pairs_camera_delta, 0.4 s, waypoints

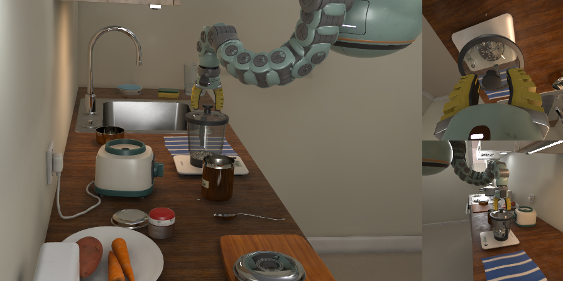R -13 -107 1914, -6 92 39, -100 -5 -3, 47. Camera 1563, 6 -96 -29

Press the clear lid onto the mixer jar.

position x=+2 y=+3 z=+3 rotation rx=+0.1 ry=+0.0 rz=+0.1 grip=-1
